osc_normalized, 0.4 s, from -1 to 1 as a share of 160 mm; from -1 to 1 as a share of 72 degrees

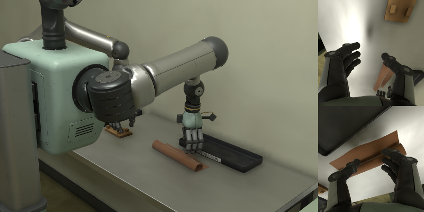R 580 -45 64, -1 4 -100, -46 -89 -3, 52, tips 0 -35 145, 23 34 146, 0 34 147, -23 34 146. L 474 221 94, 1 -4 -100, 100 1 1, 51, tips 0 35 145, 23 -34 146, 0 -34 146, -23 -34 147. Base. Camera -534 -1041 759, 65 68 -34, 73 -69 1

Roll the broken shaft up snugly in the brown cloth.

[-0.003, 0.001, 0.003, 0.006, -0.014, 0.334, 0.17, 0.000, 0.000, 0.000, 0.000, 0.000, 0.000, 0.000, 0.000, 0.000, 0.000, 0.000, 0.000, -0.032, 0.049, 0.003, 0.000, 0.000, 0.000, 0.19, 0.000, 0.000, 0.000, 0.000, 0.000, 0.000, 0.000, 0.000, 0.000, 0.000, 0.000, 0.000, 0.000, 0.000, 0.000]
